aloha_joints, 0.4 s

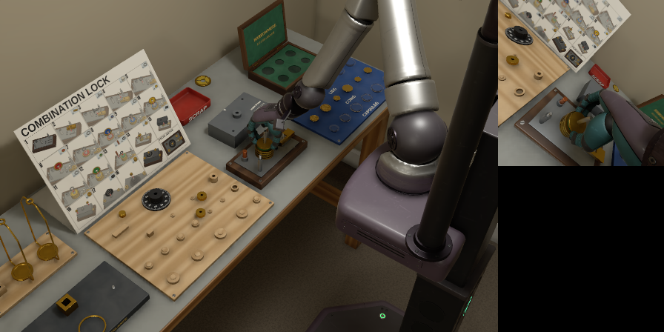R joints 43 52 29 122 6 -22 -43, 484 -72 66, 0 -2 -100, 100 9 0, 37, tips 16 20 124, 24 72 125, 6 72 125, -10 42 56, -22 41 51. Torso joints 791. Base. Camera -230 985 1272, 41 -57 -71, -81 -59 0
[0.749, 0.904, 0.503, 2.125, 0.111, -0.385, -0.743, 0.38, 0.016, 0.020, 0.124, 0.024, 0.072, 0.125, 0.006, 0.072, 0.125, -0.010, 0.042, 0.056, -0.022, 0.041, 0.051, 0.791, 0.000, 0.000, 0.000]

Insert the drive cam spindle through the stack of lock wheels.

[0.749, 0.903, 0.502, 2.125, 0.111, -0.385, -0.743, 0.47, 0.016, 0.016, 0.125, 0.024, 0.076, 0.126, 0.006, 0.076, 0.126, -0.010, 0.042, 0.056, -0.022, 0.042, 0.051, 0.791, 0.000, 0.000, 0.000]
